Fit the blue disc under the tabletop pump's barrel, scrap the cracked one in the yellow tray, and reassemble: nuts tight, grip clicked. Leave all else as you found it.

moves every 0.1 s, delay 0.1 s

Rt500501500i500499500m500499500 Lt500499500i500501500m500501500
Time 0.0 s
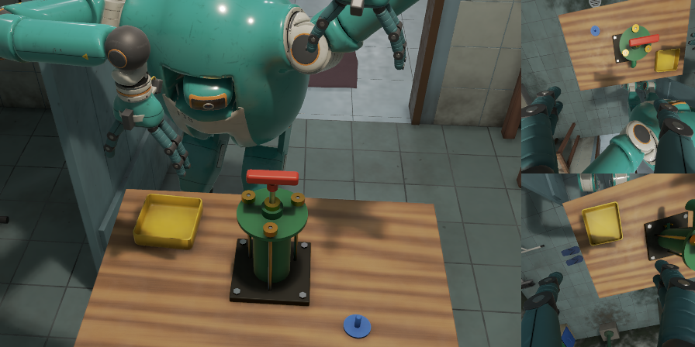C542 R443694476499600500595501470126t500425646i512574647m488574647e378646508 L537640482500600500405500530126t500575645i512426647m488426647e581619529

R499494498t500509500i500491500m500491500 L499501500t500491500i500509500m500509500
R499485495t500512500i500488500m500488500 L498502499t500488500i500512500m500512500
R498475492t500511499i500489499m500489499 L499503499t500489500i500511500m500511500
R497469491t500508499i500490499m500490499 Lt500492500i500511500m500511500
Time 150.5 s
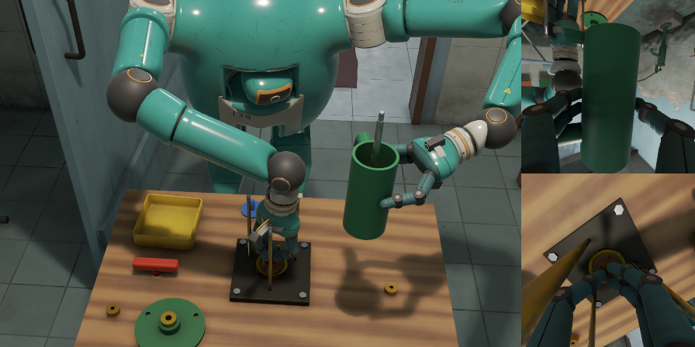C542 R503745461492599506419490557000t500488646i512507646m488504646e442663484 L545682445410521462539500408067t500543645i512460646m488458647e628653533

R499489501
R499475501
R500459501m500498500
R500448501t500502499i500499499m500499500e497469505
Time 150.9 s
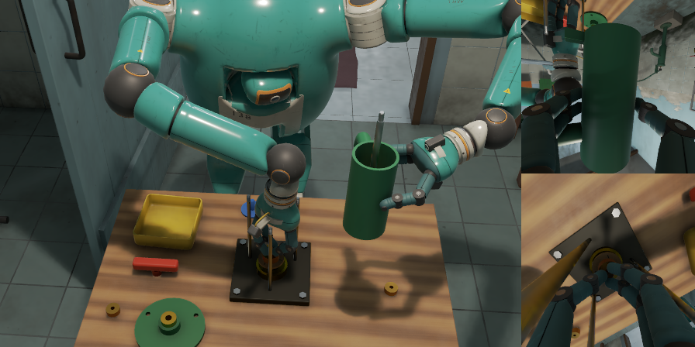C542 R502741461491599506419490557000t500490645i512507646m488503645e441661484 L545682445410521462539500408067t500543645i512460646m488458647e628653533

R500439501t500503499i500498499
R500435501
R499434502t500504498i500496498m500498499
R496434503
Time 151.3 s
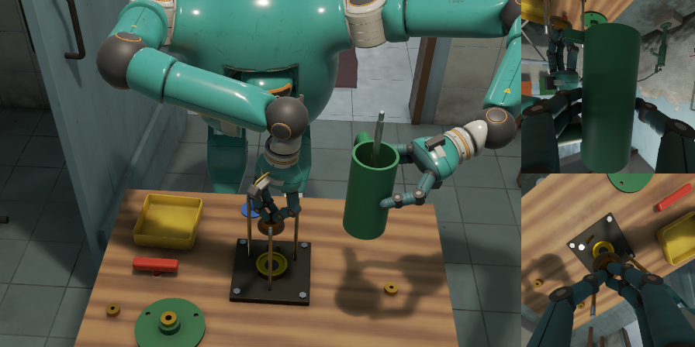C542 R502713461492599506419490557000t500491645i512507646m488503646e439647487 L545682445410521462539500408067t500543645i512460646m488458647e628653533

R480450513500502500500t500505498m500497499
R460472524500505500500
R446492531500507500500e442487515
R442503533501507500500e439492519
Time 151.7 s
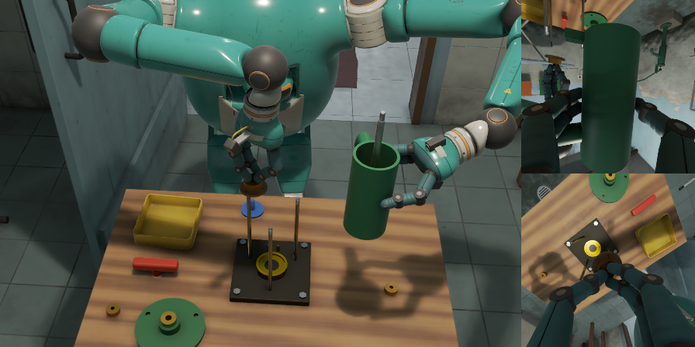C542 R491695468492600506421490561000t500491644i512507646m488502645e430637491 L545682445410521462539500408067t500543645i512460646m488458647e628653533

R445515533501508501500
R448526531500508501500
R454538527500507500500
R458547525501507500500i500498500 L500497501
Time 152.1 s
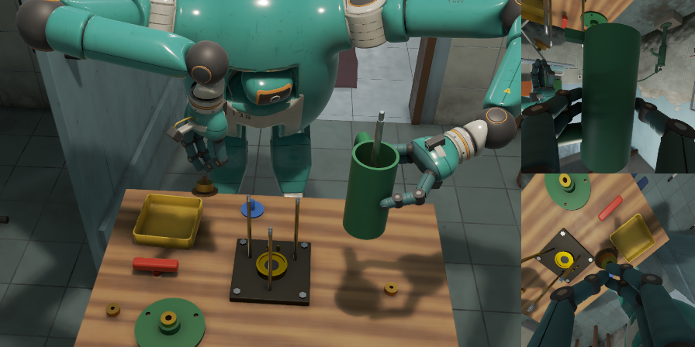C542 R468703481493600506429490569000t500493644i512505645m488501645e405636500 L545682445410521462539500408067t500543645i512460646m488458647e628654534

R462549523501507500500i500498500
R464549521500507500500t500503499e470518516
R469544518500506500500m500498499
R474538516500505501500
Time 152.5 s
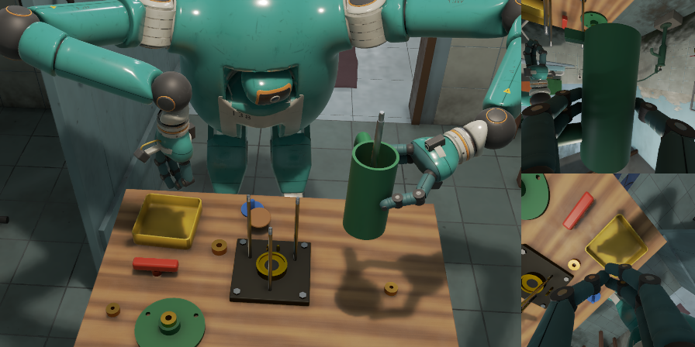C542 R452724491494600508436490576000t500493644i512504645m488502645e389645507 L545682445410521462539500408067t500543645i512460646m488458647e628653534

R483531511500504501500
R492524505500502500500t500500501i500501500m500499500
R497514502t500500501m500499500
R499506501t500501500
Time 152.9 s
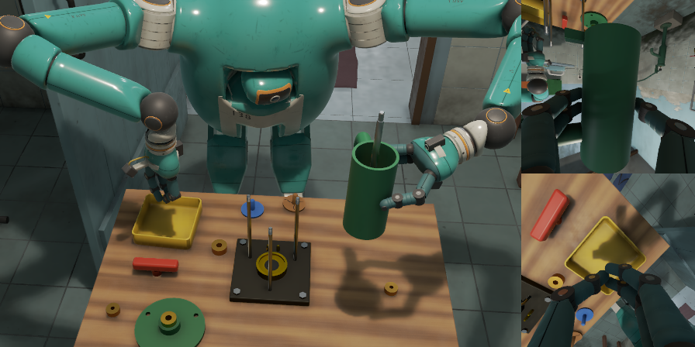C542 R446736495494599508440490579000t500493645i512504645m488502646e383651509 L545682445410521462539500408067t500543645i512459646m488458647e628653533

Ri500499500m500499500
hold
hold
R514499504500499500500m500500499
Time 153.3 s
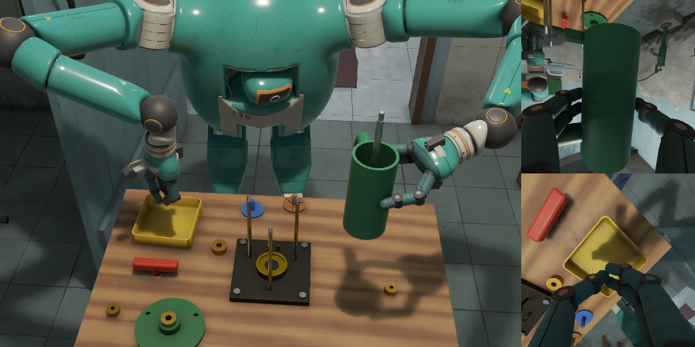C542 R446737495494599508439490579000t500493645i512504645m488502646e383652509 L545682445410521462539500408067t500543645i512459646m488458647e628653533

R529500507t500497500i500504501m500504500
R543501510500498500500t500492500i500510501m500511500e537497470
R552501513500498500500t500490501i500512501m500514501
R559501515500498500500t500492501
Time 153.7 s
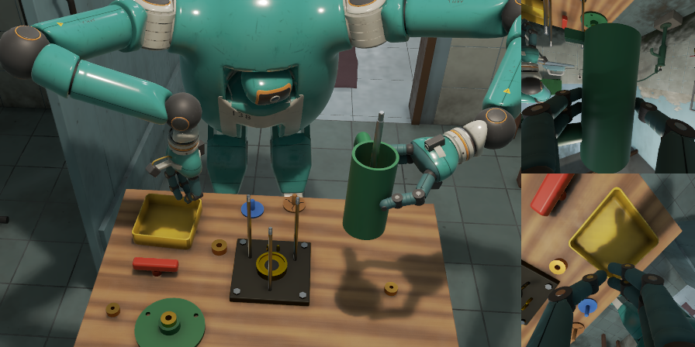C542 R460738498493599508438489578004t500488645i512510646m488509646e392652501 L545682445410521462539500408067t500543645i512460646m488458647e628653533

R563501516500498500500
R564501516500497500500t500498500e567504474
R564501516500497499500e568502482
R563501516500498499500
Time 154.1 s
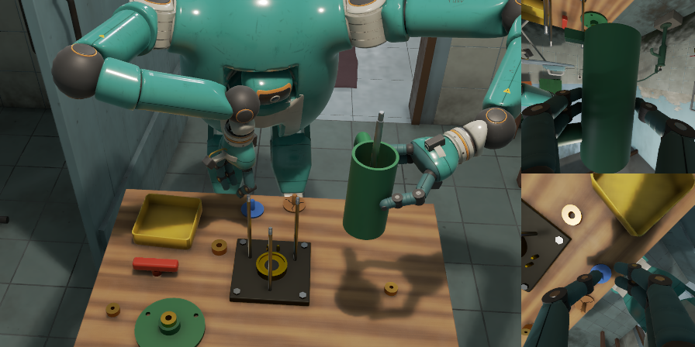C542 R483738503492599508435489576017t500482646i512516647m488517647e419653488 L545682445410521462539500408067t500543645i512459646m488458647e628653533

R559502516500498499500
R552503514499498499500
R542506511500498499500
R526510507
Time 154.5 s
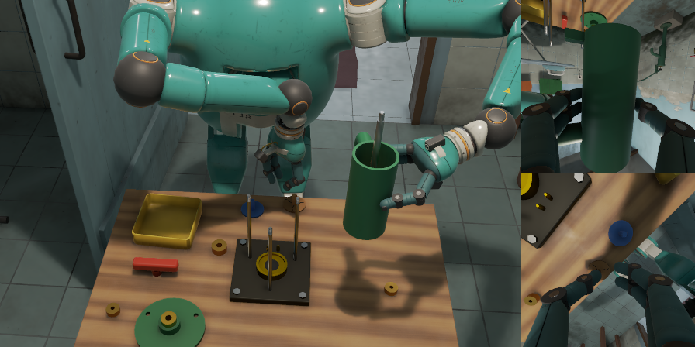C542 R511739510492599508433489573018t500482646i512517647m488517647e446656485 L545682445410521462539500408067t500543645i512460646m488458647e628653533

R511514504
R503511502
hold
hold
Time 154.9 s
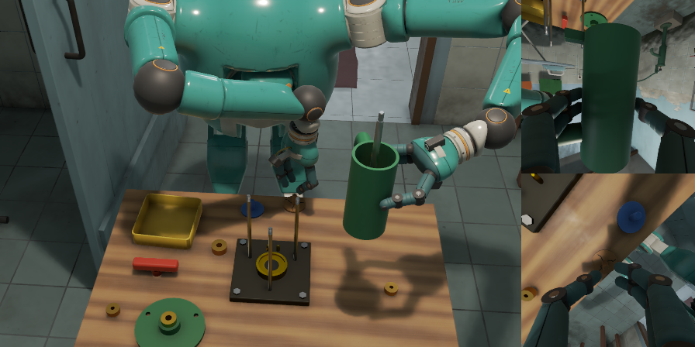C542 R516744511493599508432489573018t500482646i512517647m488517647e454660485 L545682445410521462539500408067t500543645i512459646m488458647e628653533

hold
hold
R501511500
R503522501
R502524501
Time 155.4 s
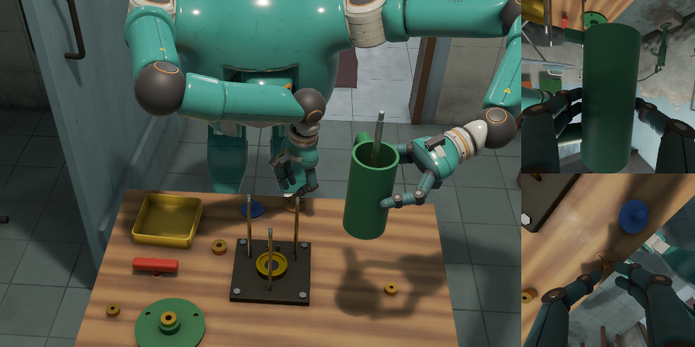C542 R516747511493599508432489573018t500482646i512517647m488517647e454661485 L545682445410521462539500408067t500543645i512459646m488458647e628653533

R501519501499500500500e505509500
R500511501e505502501
R500503501e501501500
hold
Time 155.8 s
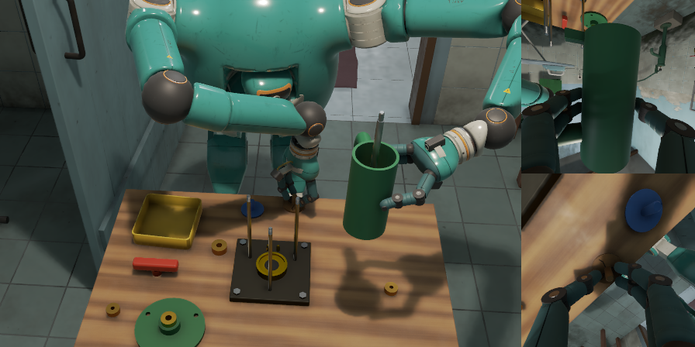C542 R517754511493599507432490573018t500482646i512517647m488517647e457665485 L545682445410521462539500408067t500543645i512459646m488458647e628653534

hold
hold
hold
Rt500505500i500495500m500495500
hold
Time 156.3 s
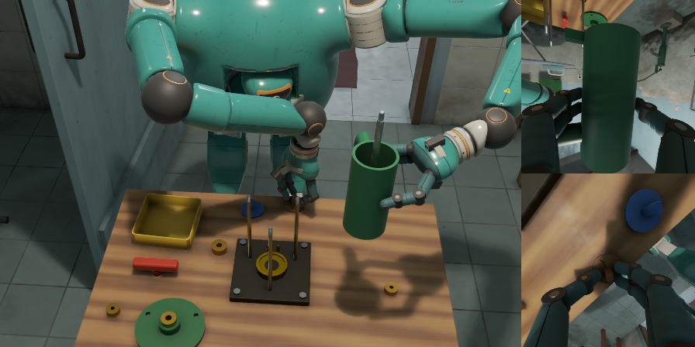C542 R517754511493599507432490573018t500482646i512516647m488517647e456666485 L545682445410521462539500408067t500543645i512459646m488458647e628654534

Rt500505500i500495500m500494500
Rt500505500i500495500m500494500
Rt500505500i500495500m500494500
Rt500505500i500495500m500494500
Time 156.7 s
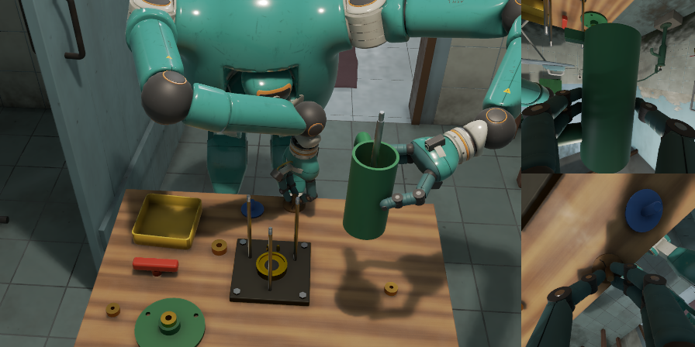C542 R517754511493599507432490573004t500489646i512510647m488510647e456666485 L545682445410521462539500408067t500543645i512459646m488458647e628654534

Rt500501500i500499500m500497500
Rt500503498i500497498m500498498
Rt500506496i500495497m500496497
hold
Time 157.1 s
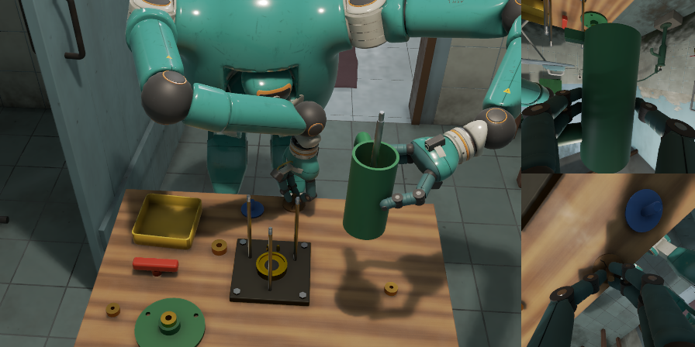C542 R517754511493599507432490573000t500490645i512509647m488507646e456666485 L545682445410521462539500408067t500543645i512459646m488458647e628654534

Ri500495498
hold
Rt500505499m500497499
hold
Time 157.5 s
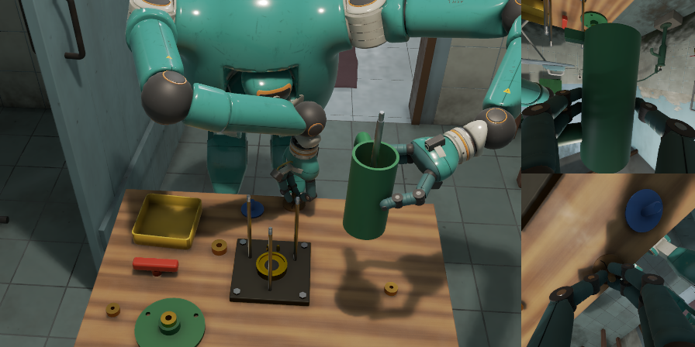C542 R517754511493599507432490573000t500492644i512508646m488506646e456666485 L545682445410521462539500408067t500543645i512459646m488458647e628654534

hold
hold
hold
R500486501
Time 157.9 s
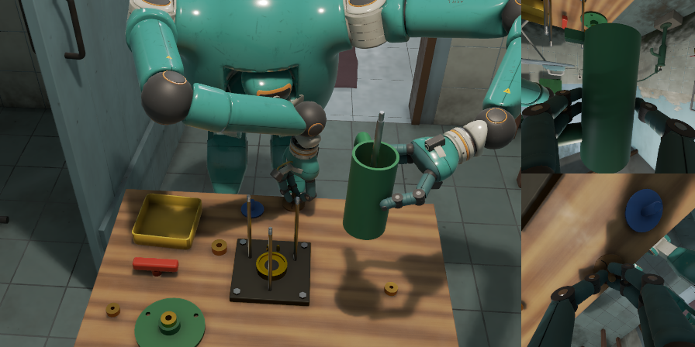C542 R517754511493599507432490573000t500492645i512508646m488506646e456666485 L545682445410521462539500408067t500543645i512459646m488458647e628654534

R498472500
R487463497
R473464494500501500500
R456475490500502500500e453477500
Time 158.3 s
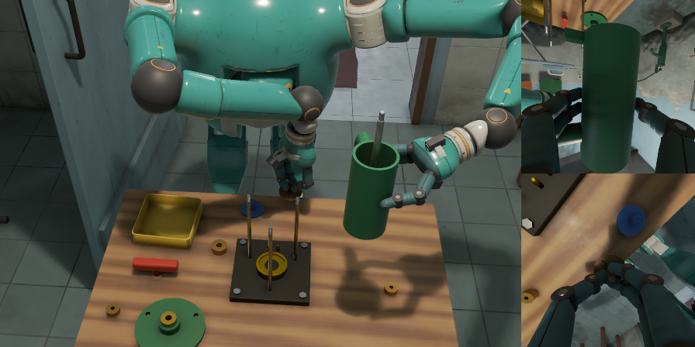C542 R515744510493599507432490573000t500492645i512508646m488505646e453660485 L545682445410521462539500408067t500543645i512459646m488458647e628654534

R443489487
R437495485501502500500
R435496485501503501500
R435495485500503501500
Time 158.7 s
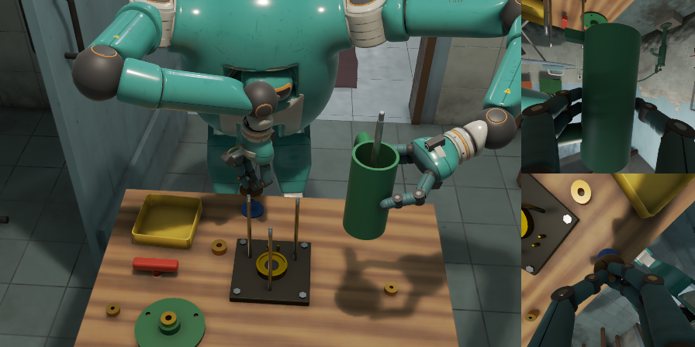C542 R489737504494599508435490575000t500492645i512508646m488505646e428653486 L545682445410521462539500408067t500543645i512459646m488458647e628653533

R436496485e435493526
R438496485500502500500e439493532
R441496486500503500500
R449497488
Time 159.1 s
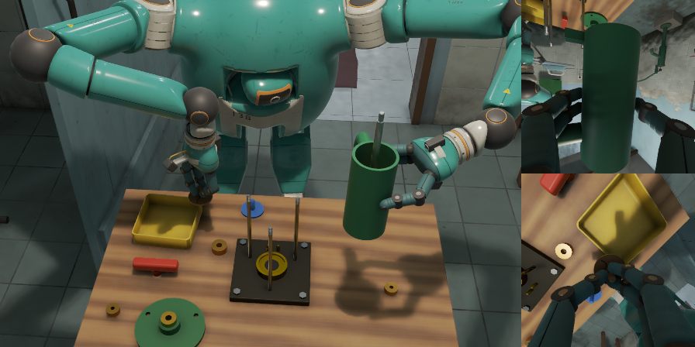C542 R462735498494600508437490577000t500492645i512508646m488505646e399651497 L545682445410521462539500408067t500543645i512460646m488458647e628654534

R458502491500502501500
R474508494
R488513497
R496510499
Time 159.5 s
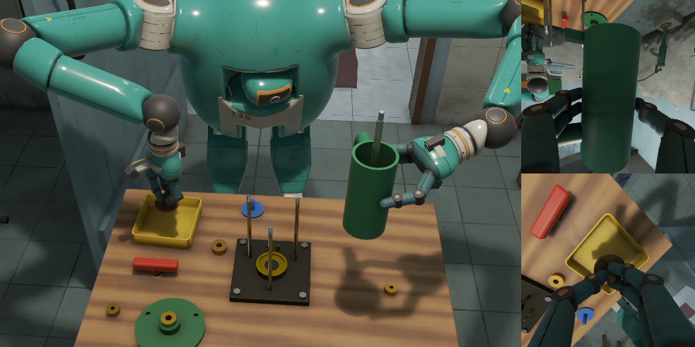C542 R447737494494599508439490579000t500492645i512508646m488505646e384652508 L545682445410521462539500408067t500543645i512459646m488458647e628654534

hold
R500500501
hold
hold
R500512501500501500500
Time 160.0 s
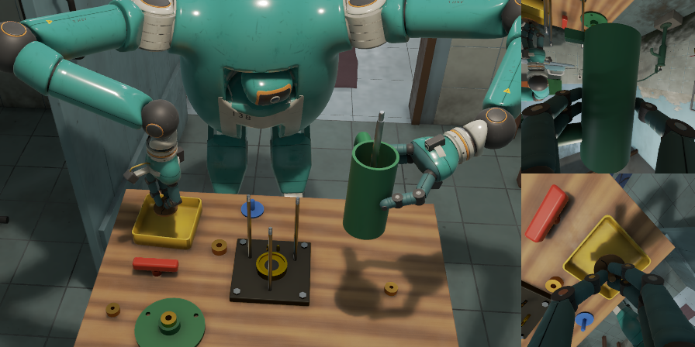C542 R447739494494599508439490579000t500492645i512508646m488505646e384653508 L545682445410521462539500408067t500543645i512459646m488458647e628654534

R500524501500502500500e503510493
R500527501500502500500e504512492
R500523500e505509493
R499520501
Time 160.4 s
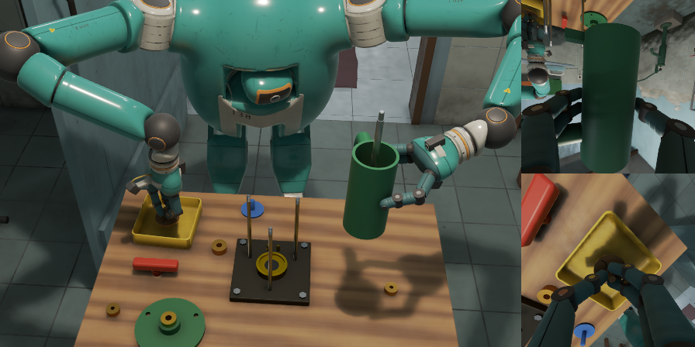C542 R447747494494599509441489580000t500492645i512508646m488505646e385657506 L545682445410521462539500408067t500543645i512460646m488458647e628653533

R500514500
R500507501
hold
hold
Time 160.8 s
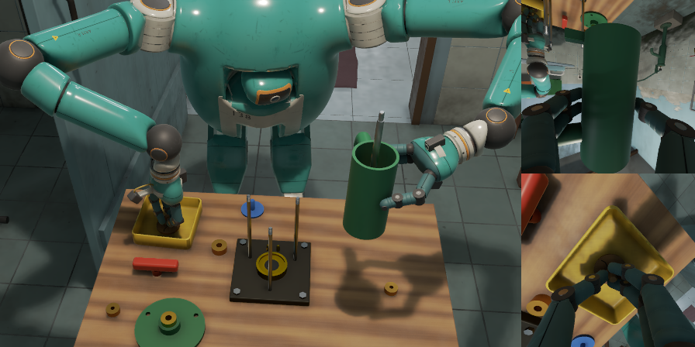C542 R447753494494599509441489580000t500493645i512508646m488505646e386660504 L545682445410521462539500408067t500543645i512459646m488458647e628653534

Rt500497500i500502500m500500501
Rm500500501
Ri500502500m500500499
Rt500497500i500502500
hold
Rt500497499
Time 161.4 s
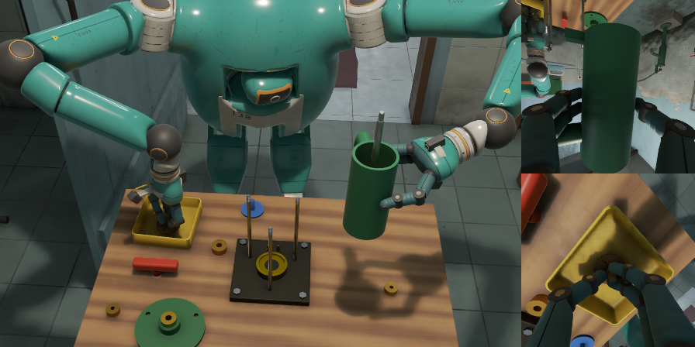C542 R447753494494599509441489580001t500489645i512509646m488506645e386660504 L545682445410521462539500408067t500543645i512459646m488458647e628653533

Rt500497500i500502500m500500501
hold
hold
Rt500496500i500502499
hold
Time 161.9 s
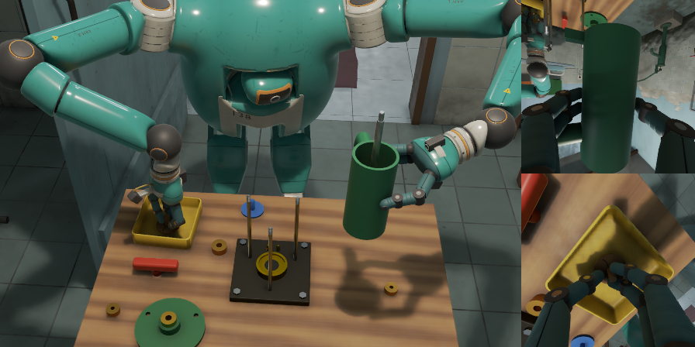C542 R447753494494599509441489580006t500486645i512511646m488506646e386660504 L545682445410521462539500408067t500543645i512459646m488458647e628653533

Rt500496500i500502499
Rt500495500i500502499
Rt500495500i500502499
Rt500495500i500502499
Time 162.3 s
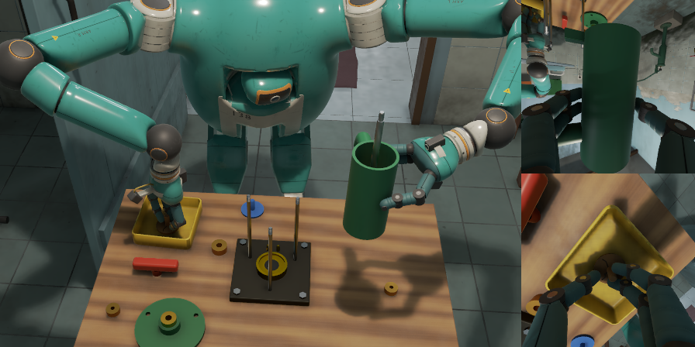C542 R447753494494599509441489580011t500481645i512513644m488506646e386660504 L545682445410521462539500408067t500543645i512459646m488458647e628653533

Rt500494501i500503500
Ri500504501
Ri500505501
Ri500505501
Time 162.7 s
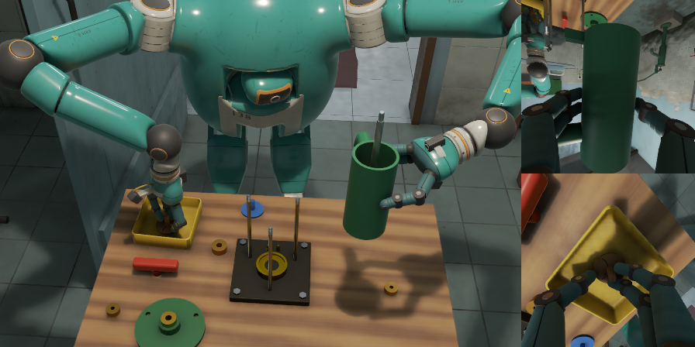C542 R447753494494599509441489580020t500474645i512516644m488506646e386660504 L545682445410521462539500408067t500543645i512459646m488458647e628653534

Ri500504501
Ri500504501
R499498500t500505500i500499502m500512501
R499488500
R501475501t500506500i500497501
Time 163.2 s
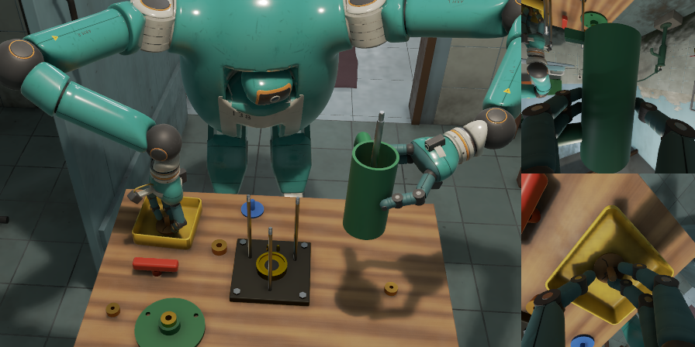C542 R447753494494599509441489580024t500474646i512522646m488508646e386660504 L545682445410521462539500408067t500543645i512459646m488458647e628653534

R505464502t500502500i500499500m500503500
R512461504500498500500t500503500i500498500m500502500
R529473509500494500500e520485487
R547489514500490500500e542493470
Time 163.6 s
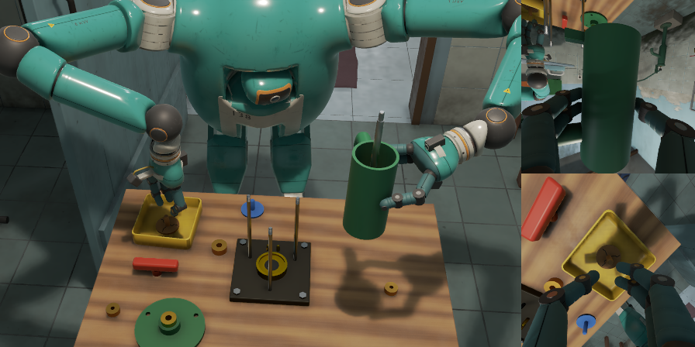C542 R449740495494599508440490580022t500479646i512519647m488517647e386654506 L545682445410521462539500408067t500543645i512459646m488458647e628653533

R557499516500488500500e555500463
R558502516500488500500e560504466
R555504516500489500500e559505472
R551504516500489500500e557504479
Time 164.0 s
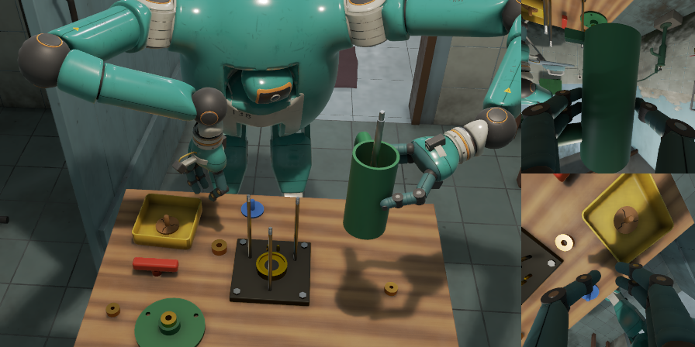C542 R471737500492599507428490569020t500481646i512518647m488518647e406652493 L545682445410521462539500408067t500543645i512460646m488458647e628653533

R544504512500490499500
R534508510500493499500
R520512506500496499500
R508514503
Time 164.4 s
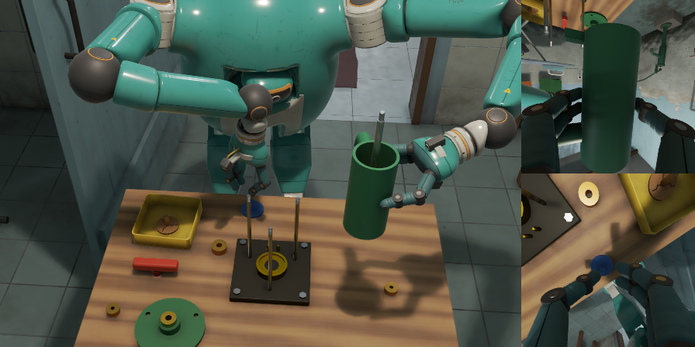C542 R490740505491599506419489558020t500481646i512518647m488518647e428655486 L545682445410521462539500408067t500543645i512459646m488458647e628653534

R501510501
R500503501
hold
hold
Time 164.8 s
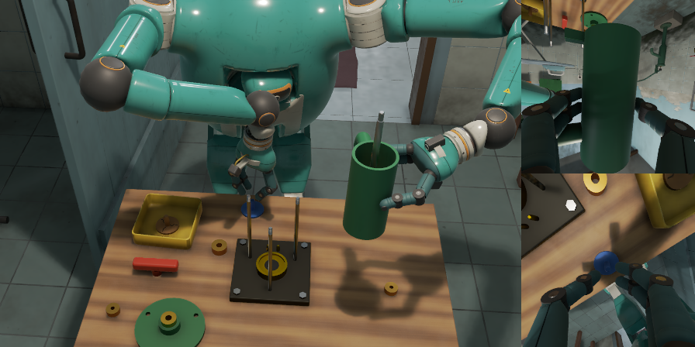C542 R493744506492599506419490557020t500481646i512518647m488518647e431658485 L545682445410521462539500408067t500543645i512459646m488458647e628653534

hold
R500511502
R501522504
R501524504
R500519502
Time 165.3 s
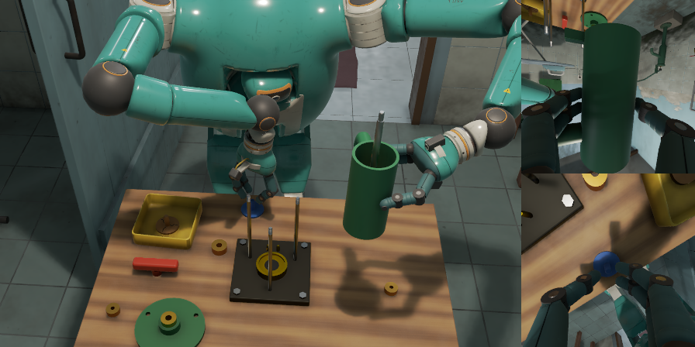C542 R493748507492599506418490557020t500481646i512518647m488518647e432661484 L545682445410521462539500408067t500543645i512459646m488458647e628653534

R500511501
hold
hold
hold
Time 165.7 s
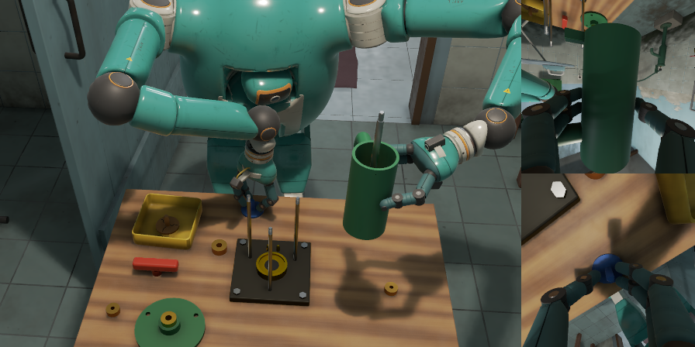C542 R493754507492599506418490557020t500481646i512518647m488518647e433665484 L545682445410521462539500408067t500543645i512459646m488458647e628653533

Rt500505500i500495500m500494500
hold
Rt500505500i500494500m500494500
Rt500505500i500494500m500494500
Rt500505500i500494500m500494500
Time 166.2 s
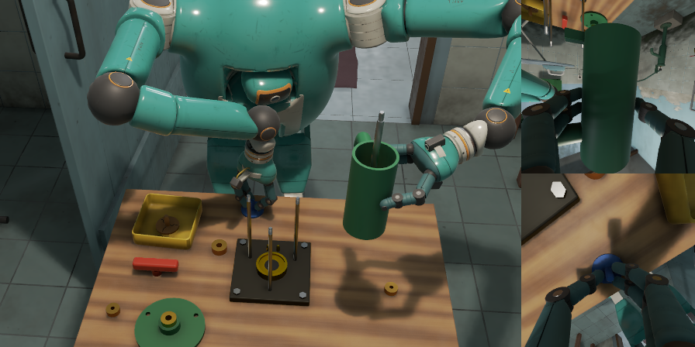C542 R493754507492599506418490557009t500486646i512513647m488512647e433665484 L545682445410521462539500408067t500543645i512459646m488458647e628653533

Rt500505500i500494500m500494500
Rt500505500i500494500m500495500
Rt500503499i500498499m500497499
Rt500505497i500497497m500496497
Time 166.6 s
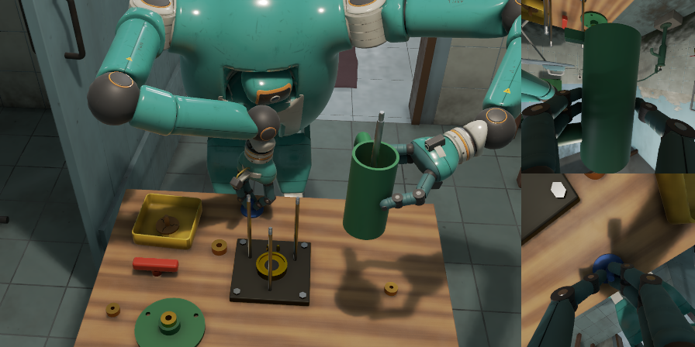C542 R493754507492599506419490557000t500490646i512508648m488507648e433665484 L545682445410521462539500408067t500543645i512459646m488458647e628653533

hold
Rt500507497i500494498m500494498
Rt500506498m500495499
hold
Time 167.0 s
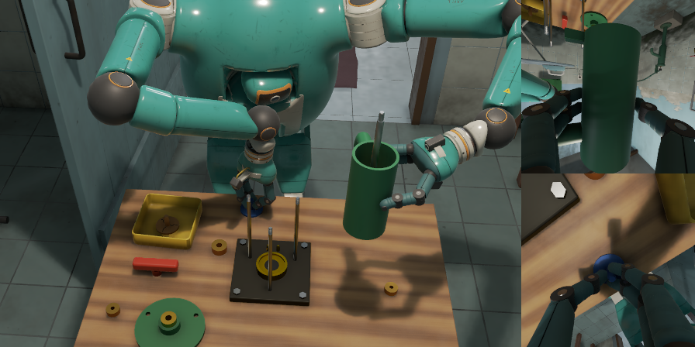C542 R493754507492599506419490557000t500492645i512508647m488505646e433665484 L545682445410521462539500408067t500543645i512459646m488458647e628653533

hold
hold
R500486501
R500472500e497478503
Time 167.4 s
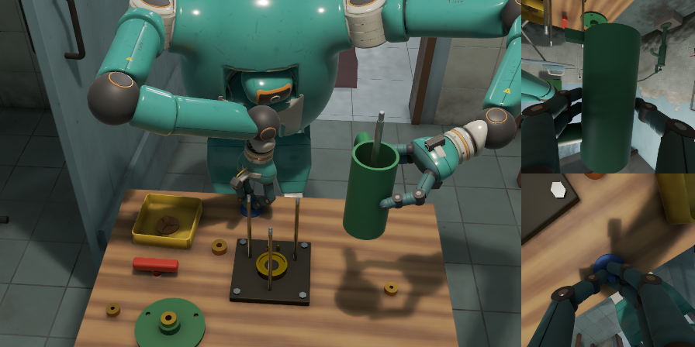C542 R493753507492599506419490557000t500492645i512507647m488504646e433665484 L545682445410521462539500408067t500543645i512459646m488458647e628653533

R501459496
R502452491
R503448485
R504447481
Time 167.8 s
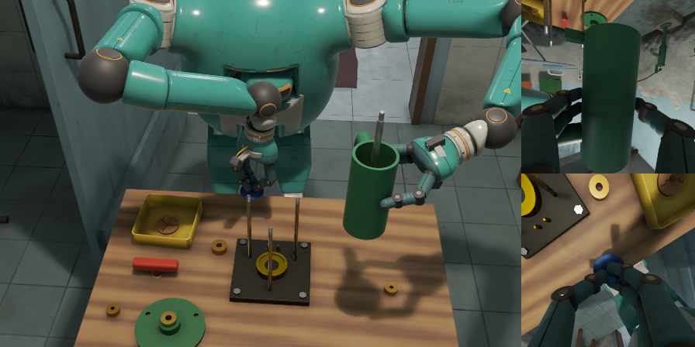C542 R494735504492600506419490557000t500492645i512507647m488504646e430654485 L545682445410521462539500408067t500543645i512460646m488458647e628654534

R505447480
R505447479e498475509
R506448475e501476509
R506453471e504481507
